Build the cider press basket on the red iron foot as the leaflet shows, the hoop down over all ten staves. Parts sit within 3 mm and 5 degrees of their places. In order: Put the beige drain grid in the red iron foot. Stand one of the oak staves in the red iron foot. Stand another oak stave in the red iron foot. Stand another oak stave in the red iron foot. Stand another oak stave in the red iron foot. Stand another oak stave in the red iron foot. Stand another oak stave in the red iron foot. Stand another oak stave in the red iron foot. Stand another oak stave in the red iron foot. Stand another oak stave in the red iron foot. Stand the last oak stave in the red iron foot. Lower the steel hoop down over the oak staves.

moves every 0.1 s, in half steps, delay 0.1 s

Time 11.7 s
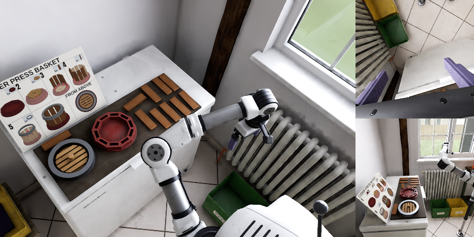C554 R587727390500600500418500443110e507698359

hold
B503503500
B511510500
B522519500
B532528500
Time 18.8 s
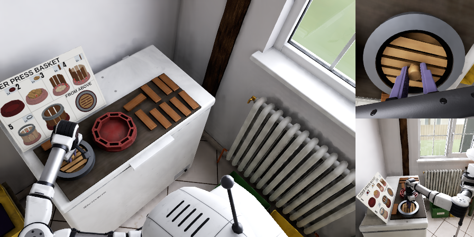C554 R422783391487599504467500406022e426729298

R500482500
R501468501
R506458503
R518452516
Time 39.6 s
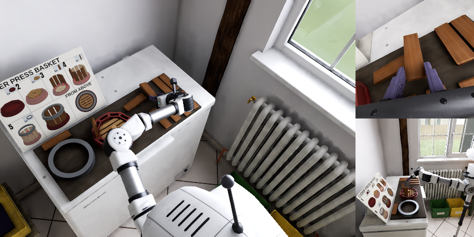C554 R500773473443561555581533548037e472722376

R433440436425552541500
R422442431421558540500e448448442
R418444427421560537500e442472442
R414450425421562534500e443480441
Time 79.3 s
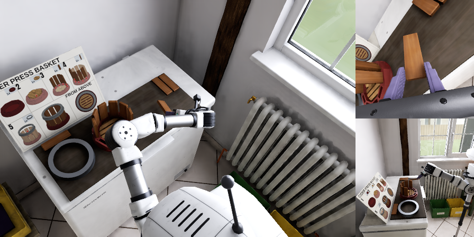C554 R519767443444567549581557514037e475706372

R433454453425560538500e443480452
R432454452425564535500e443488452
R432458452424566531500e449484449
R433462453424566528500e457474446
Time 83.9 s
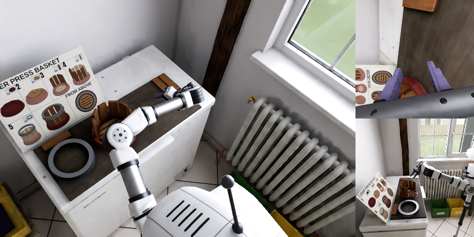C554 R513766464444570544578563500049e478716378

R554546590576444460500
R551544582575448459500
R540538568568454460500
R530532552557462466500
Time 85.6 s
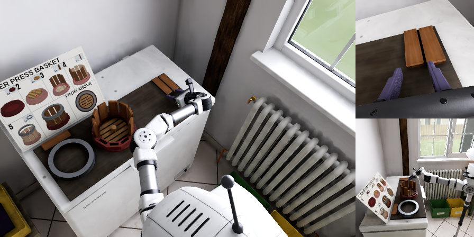C554 R524785488442554561573500569049e495739388

R480502523
R482502518
R487502513500500500477
hold
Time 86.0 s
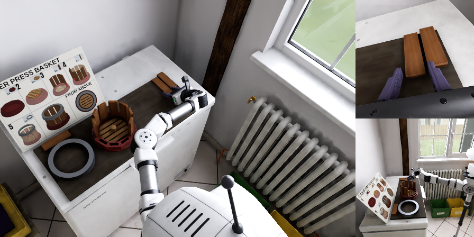C554 R520785492442554561573500569049e496740388

hold
hold
R499502501
hold
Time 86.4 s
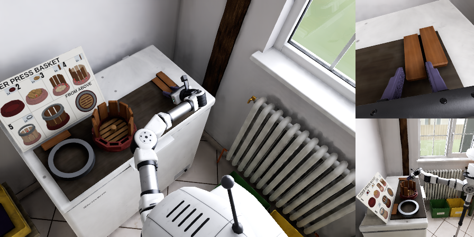C554 R519786493442554561573500569037e496740388

R500500500
R501492499499500501500
R503480494497502503500
R500460486487512510500
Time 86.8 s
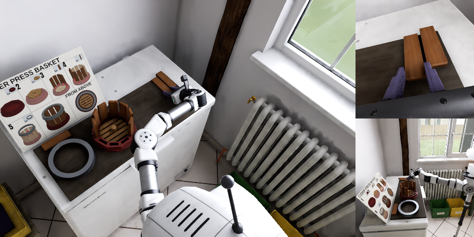C554 R519785493442554561573501569037e496739388

R493444473476522518500
R483430455462534530500
R474426438451546538500
R464430417441554545500
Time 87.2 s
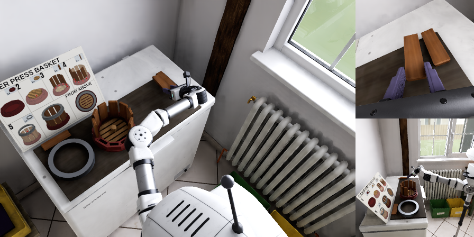C554 R517773485444557560582527551037e486726384

R456438403435560548500
R452450393435564548500e416420431
R447458388438566548500e414448428
R447464386439568547500e409478427
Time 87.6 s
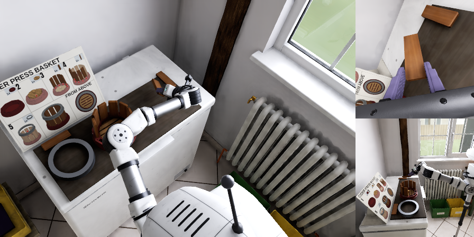C554 R508760465450565557576565493037e468710370

R445468386439568547500e414482420
R445472386441570545500e416494417
R446474384442572544500e422492408
R445480386444576543500e429486398
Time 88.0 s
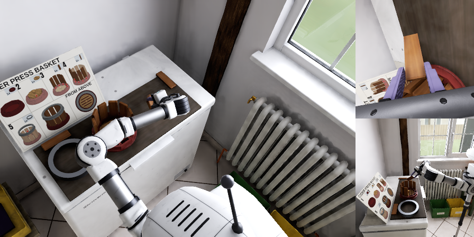C554 R497754441455572552533568434037e450708352

R443482387444580543500e433500397
R443486395445582541500e442506397
R447492405446582540500e453500397
R455498424453574535500e467496411
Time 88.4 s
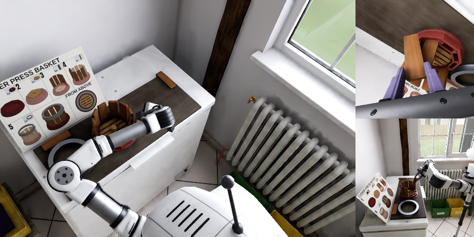C554 R485750418461579547469537412037e438708330

R465502442462564530500
R474504466472548520500
R484504482482532513500
R493502493
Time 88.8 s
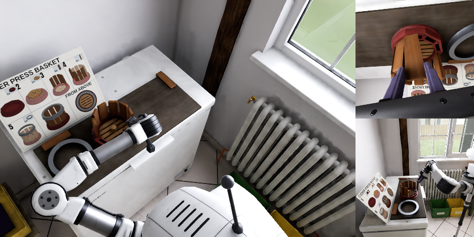C554 R478750408465583543430507429037e434708320

R497500497497504503500
R500500500
hold
R499500501
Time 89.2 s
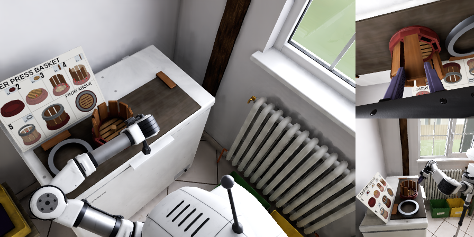C554 R478751407464583542427504431037e434708319

R490502513500500497500
R482506521500502494500
R482508521
R487506513
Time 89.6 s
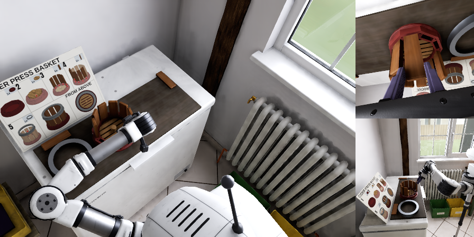C554 R475752410467584542427505432037e433710319

R496508507500500500500
R500514503
R501522501499500501500
R503526503497500503500
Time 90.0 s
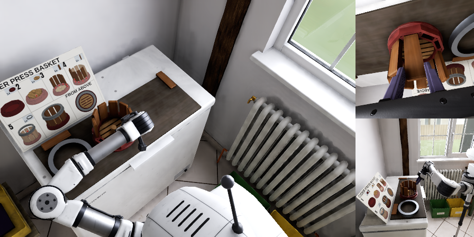C554 R474755411467584542427505432037e433711320

R503528503
R501526501499500501500
R501516501
hold
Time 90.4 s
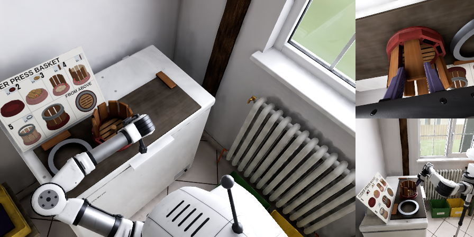C554 R475759412465584541427503432037e433712322

hold
R500502500499500499510
R500502500499500499504
hold
R503496497
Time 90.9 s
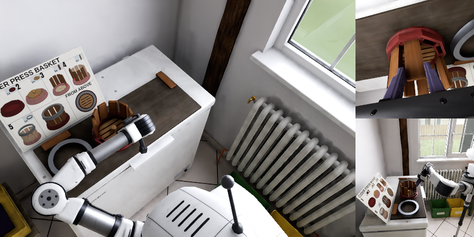C554 R475759412465585541427503432037e433712322

R506488494
R513476490501496499500
R518470490506490497509
R525470503514476491500
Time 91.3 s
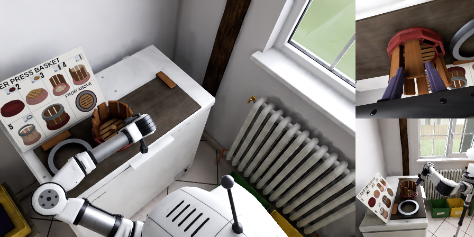C554 R477756410465585540428504430041e434709322

R531474520521462484500e514492537
R540484548532442476500e523498565
R550496572542428469500e534500588
R557506593549420465500e545512607
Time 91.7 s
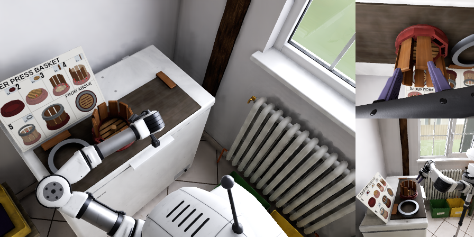C554 R484752417462581544457526414050e439708335

R560514605552418462500
R562520613554420460500
R564522614554424460500
R564524614554428460500
